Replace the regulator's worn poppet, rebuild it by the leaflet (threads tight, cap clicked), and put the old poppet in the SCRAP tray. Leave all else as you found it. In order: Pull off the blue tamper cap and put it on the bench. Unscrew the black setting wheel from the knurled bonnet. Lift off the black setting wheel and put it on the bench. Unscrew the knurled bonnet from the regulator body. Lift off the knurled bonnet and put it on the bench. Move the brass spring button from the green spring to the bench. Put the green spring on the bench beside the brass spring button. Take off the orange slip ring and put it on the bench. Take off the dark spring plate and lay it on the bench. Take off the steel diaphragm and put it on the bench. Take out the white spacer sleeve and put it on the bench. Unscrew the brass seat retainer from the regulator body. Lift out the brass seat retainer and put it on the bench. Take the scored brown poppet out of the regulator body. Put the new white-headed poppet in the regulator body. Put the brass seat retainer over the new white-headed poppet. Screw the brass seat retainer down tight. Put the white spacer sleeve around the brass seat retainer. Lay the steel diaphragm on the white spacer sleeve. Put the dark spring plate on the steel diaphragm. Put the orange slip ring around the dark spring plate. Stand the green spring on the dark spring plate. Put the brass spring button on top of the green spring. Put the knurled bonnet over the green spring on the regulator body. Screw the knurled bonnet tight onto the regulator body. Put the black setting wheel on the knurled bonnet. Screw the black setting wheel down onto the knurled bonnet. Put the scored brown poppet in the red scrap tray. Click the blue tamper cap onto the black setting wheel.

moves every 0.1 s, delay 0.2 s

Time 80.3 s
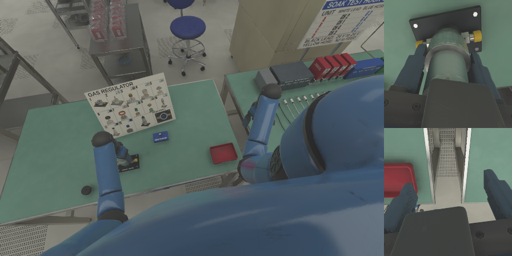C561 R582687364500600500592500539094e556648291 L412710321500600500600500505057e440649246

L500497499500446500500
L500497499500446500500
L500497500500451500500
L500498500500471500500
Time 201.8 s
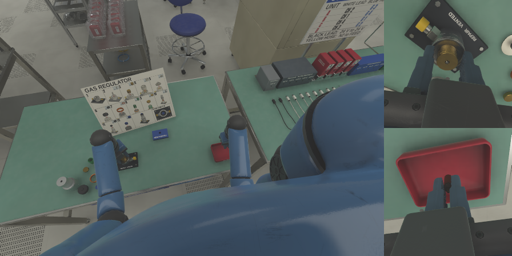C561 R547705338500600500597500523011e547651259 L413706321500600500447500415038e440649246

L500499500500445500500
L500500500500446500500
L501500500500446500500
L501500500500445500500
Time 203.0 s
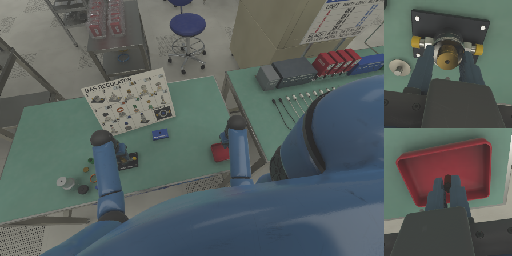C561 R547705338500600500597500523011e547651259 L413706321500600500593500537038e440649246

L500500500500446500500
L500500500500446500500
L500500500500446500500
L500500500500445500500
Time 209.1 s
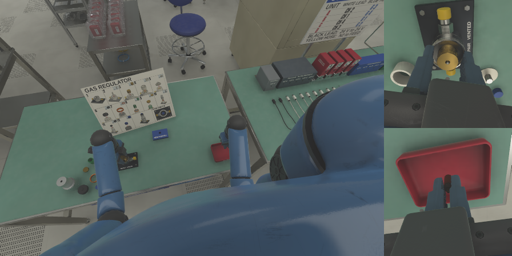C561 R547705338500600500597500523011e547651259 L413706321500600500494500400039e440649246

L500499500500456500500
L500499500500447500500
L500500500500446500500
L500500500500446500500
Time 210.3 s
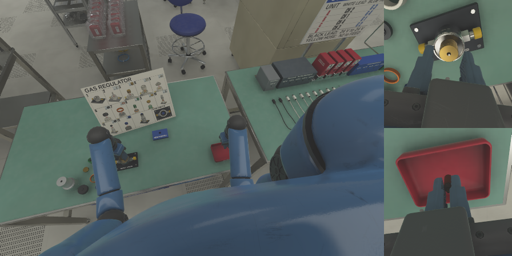C561 R547705338500600500597500523011e547651259 L410699324500600500598500481039e439648248

L471509529500484500500
L470519530500485500500
L471525528500485500500
L479522521500484500500
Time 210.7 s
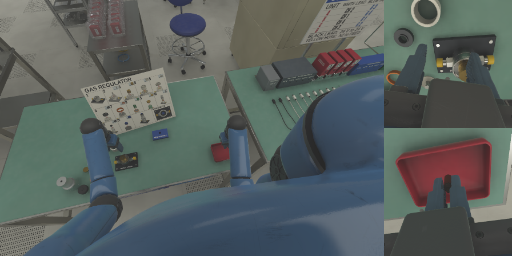C561 R547705338500600500597500523011e547651258 L400703334500600500600500502057e432643261

L487514513501485500500
L494507506501491501500
hold
hold
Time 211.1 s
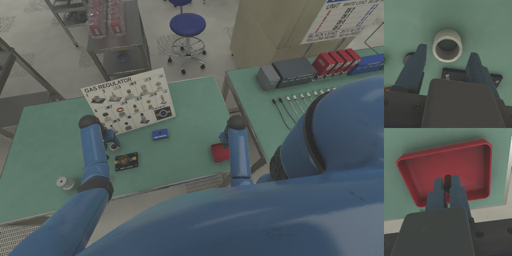C561 R547705338500600500597500523011e547651258 L393710341500600500597500522057e426637270

hold
L501508500
L501516500
L500517500
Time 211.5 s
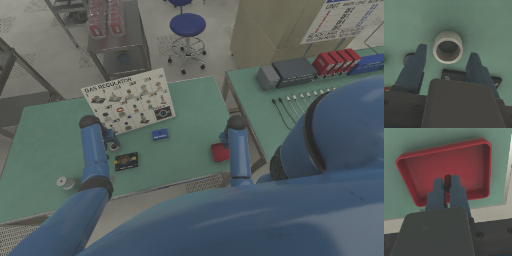C561 R547705338500600500597500523011e547651259 L393711341500600500597500523057e426637270

L500513500
L500507499
hold
hold
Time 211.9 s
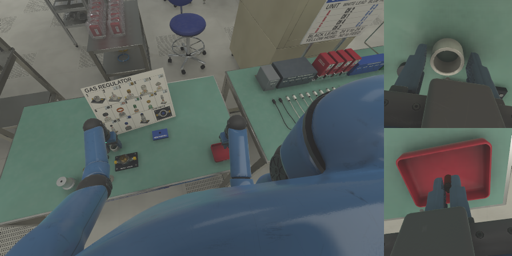C561 R547705338500600500597500523011e547651258 L393717341500600500597500522057e426636271

L500499500500500500460
L500499500500500500460
L500500500500500500460
hold
L500499500500500500460
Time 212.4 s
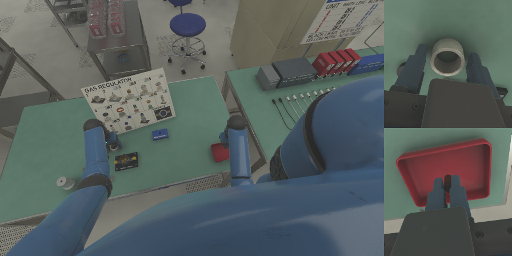C561 R547705338500600500597500523011e547651258 L393717341500600500597500522051e426636271

L500499500500500500490
L500499500500500500490
L500495500500500500490
L501489500
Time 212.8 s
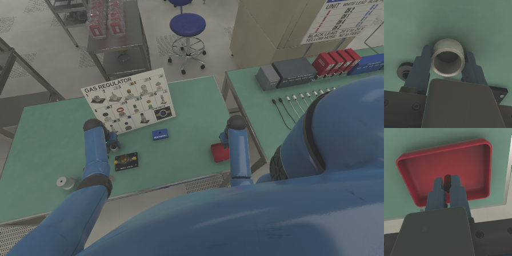C561 R547705338500600500597500523011e547651259 L393717341500600500597500522043e426636271

L504480496
L508471491
L515467484
L521467479
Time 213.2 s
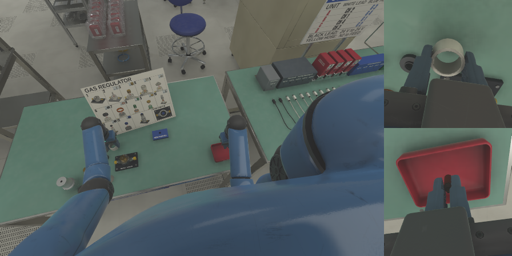C561 R547705338500600500597500523011e547651258 L396707338499600500597500522043e428639267

L524473475
L525480474
L525489475
L523496477
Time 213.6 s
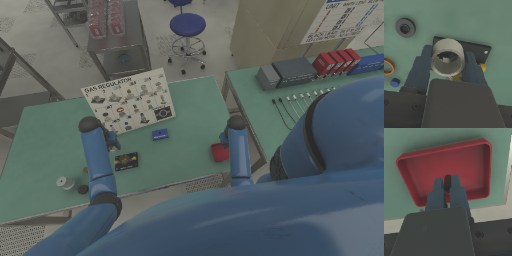C561 R547705338500600500597500523011e547651259 L405696329499600501597501522043e435646255

L517500483
L510500489
L505500495
hold
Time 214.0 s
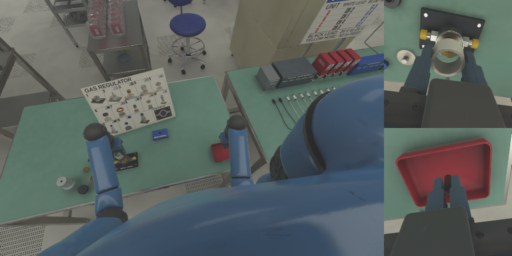C561 R547705338500600500597500523011e547651259 L412695321499600500597500523043e439649247

hold
hold
L500508499
L501517499
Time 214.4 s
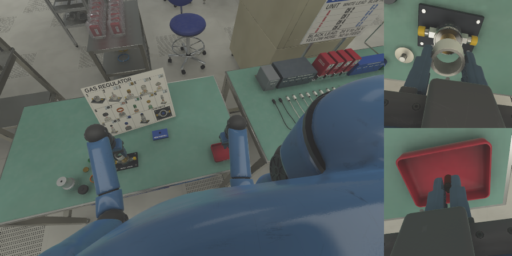C561 R547705338500600500597500523011e547651258 L413696321500600500597500522043e440649247

L501520499
L500519500
L500514500
L500508500
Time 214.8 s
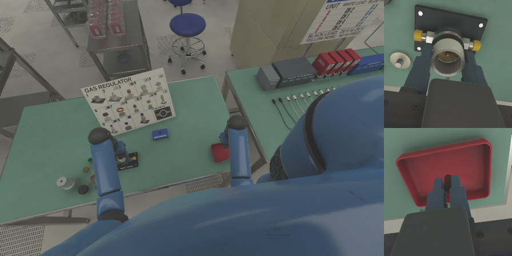C561 R547705338500600500597500523011e547651259 L413704321500600500597500522043e440649246

L500503500
hold
hold
L500500499500500500512
hold
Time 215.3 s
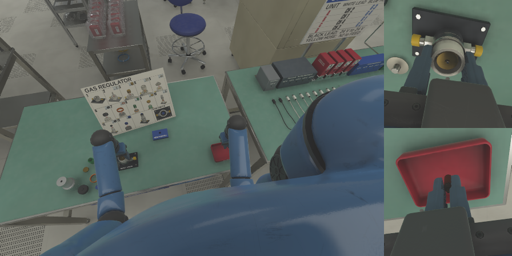C561 R547705338500600500597500523011e547651259 L413706321500600500597500522043e440649246

L500500500
hold
L500496500
L500488500
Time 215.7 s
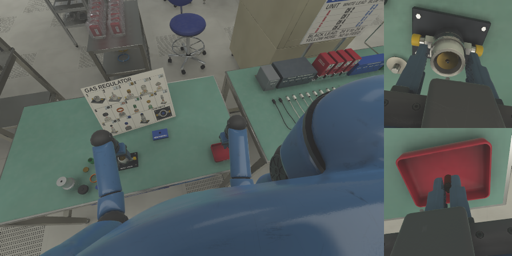C561 R547705338500600500597500523011e547651259 L413706321500600500597500522055e440649245

L499481499
L498476498
L493480491500500500471
L485490480
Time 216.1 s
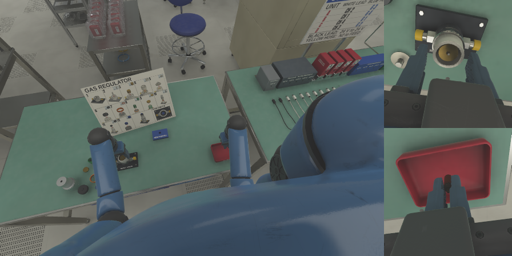C561 R547705338500600500597500523011e547651259 L413698320500600500597500522055e440649245

L478503471
L474515467
L474524466500500500500
L475531468
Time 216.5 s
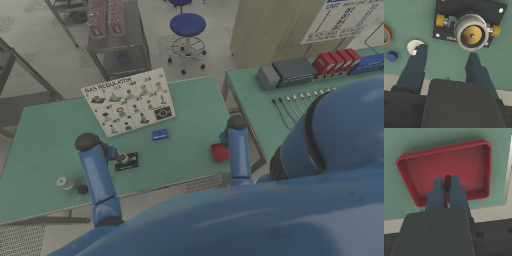C561 R547705338500600500597501523011e547651259 L404699309500600500597500522044e440650239

L481529475
L489521485
L495512494
hold
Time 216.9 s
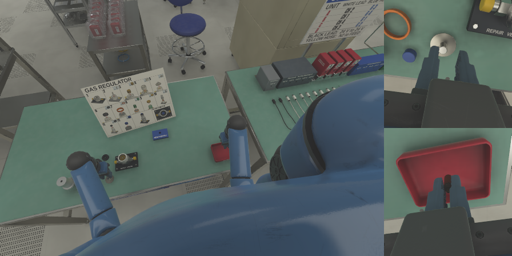C561 R547705338500600500597500523011e547651259 L396711298500600500597499522026e442651233

hold
hold
L500508499
L500515499
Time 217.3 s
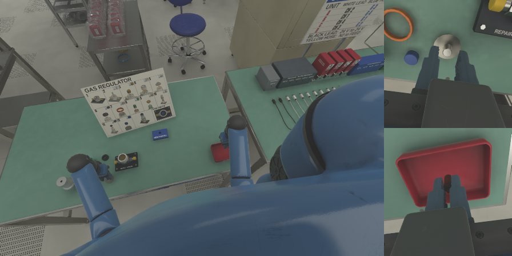C561 R547705338500600500597500523011e547651259 L395712298500600500597500522026e442651233

L500515499
L500511500
L500506500
hold
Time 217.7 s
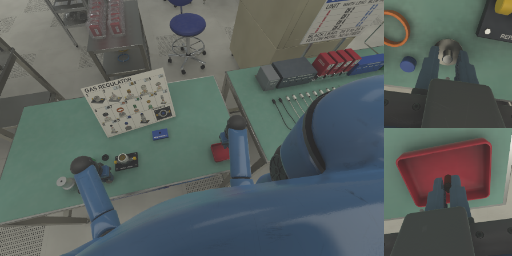C561 R547705338500600500597500523011e547651259 L395718297500600500597500522026e442651233

hold
L500499500500500500474
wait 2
L500500500
hold
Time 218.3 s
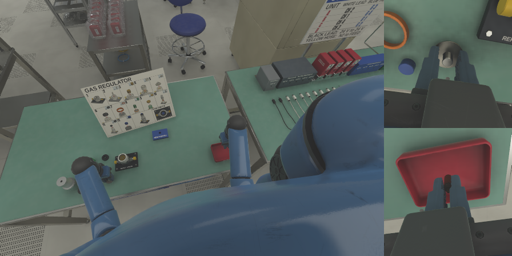C561 R547705338500600500597500523011e547651259 L395718297500600500597500522022e442651233

hold
L500499500
L500495500
L501488501
L504478504
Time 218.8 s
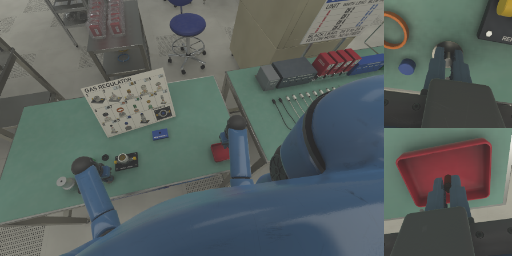C561 R547705338500600500597500523011e547651259 L395718298500600500597500522012e442651233

L507470509
L513465517
L519464524
L521469529
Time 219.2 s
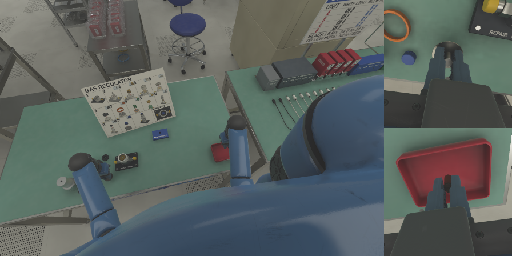C561 R547705338500600500597500523011e547651259 L398707301500600500597500522012e442651234

L522476530
L522486529
L520496526
L515502520
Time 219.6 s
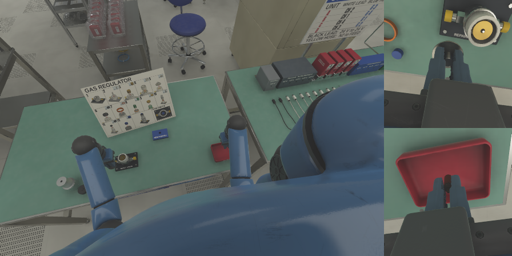C561 R547705338500600500597500523011e547651258 L407695313500600500597500522012e440650242

L510504513
L504503506
hold
hold
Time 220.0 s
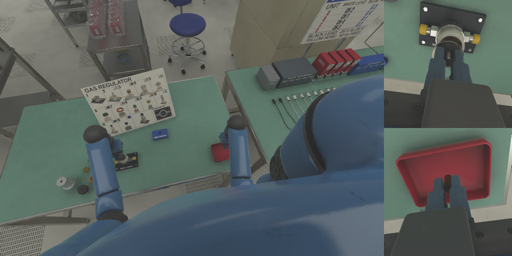C561 R547705338500600500597500523011e547651258 L413696321500600500597500522012e440649246

L500506500
L501512500
L501511500
L500507499
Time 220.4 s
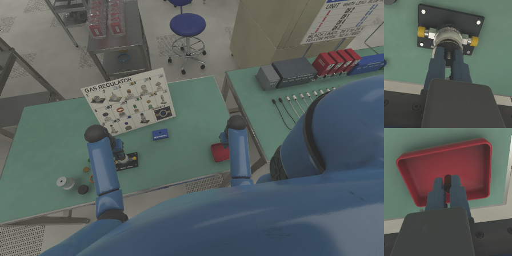C561 R547705338500600500597500523011e547651259 L413698321500600500597500522012e440649246

hold
hold
L500500500
hold
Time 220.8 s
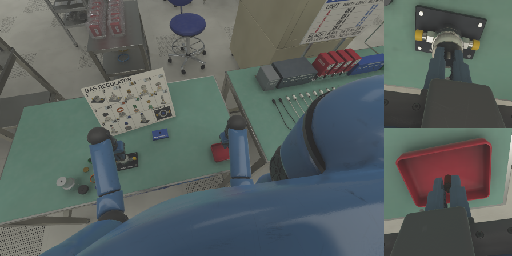C561 R547705338500600500597500523011e547651259 L413701321500600500597500522012e440649246

L500501500500500500511
hold
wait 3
L500499500
L500498500
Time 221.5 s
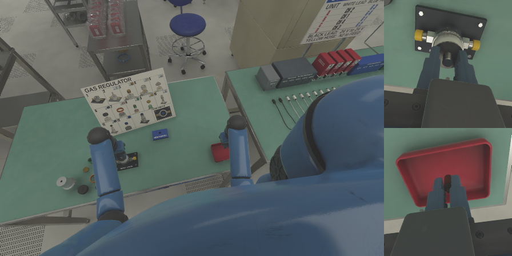C561 R547705338500600500597500523011e547651258 L413701321500600500597500522023e440649246

L500492500
L500486500500500500525
L499483500
L497483500
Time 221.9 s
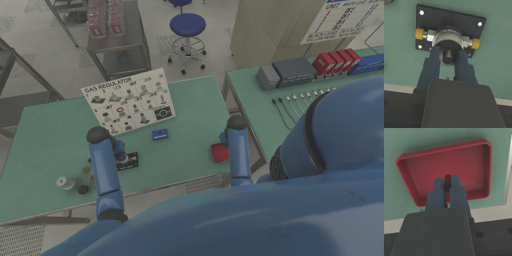C561 R547705338500600500597500523011e547651259 L413697321500600500597500522023e440649246

L488489502
L477497504
L467505506
L461512508
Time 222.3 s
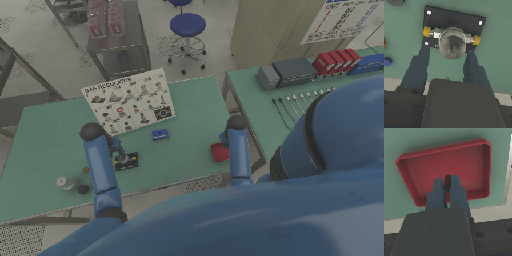C561 R547705338500600500597501523011e546651259 L407693322500600500597500522048e437648249

L458522508
L459530507
L466533506
L474531504
